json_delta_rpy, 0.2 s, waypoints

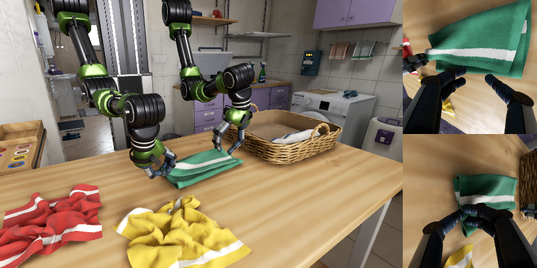R 573 -50 928, -32 57 -76, -4 79 61, 0, tips 0 -13 146, 12 -3 135, -12 -3 135. L 593 144 965, -7 -47 -88, 13 87 -47, 34, tips 0 37 146, 12 -15 146, -12 -14 147. Base. Camera 1113 -244 1263, -80 47 -36, 50 86 0

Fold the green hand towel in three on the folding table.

{"right": {"position": {"x": 9.2, "y": 5.7, "z": 0.8}, "rotation": {"roll": -1.7, "pitch": -3.7, "yaw": -2.4}, "thumb": {"thumb_x": 0.0, "thumb_y": 16.3, "thumb_z": -7.4}, "index": {"index_x": 0.0, "index_y": -8.1, "index_z": -5.5}, "middle": {"middle_x": 0.0, "middle_y": -7.8, "middle_z": -5.0}}, "left": {"position": {"x": 0.1, "y": 0.0, "z": -0.1}, "thumb": {"thumb_x": 0.0, "thumb_y": -0.2, "thumb_z": -0.1}, "index": {"index_x": 0.0, "index_y": -0.3, "index_z": 0.5}, "middle": {"middle_x": 0.0, "middle_y": -0.3, "middle_z": 0.1}}}
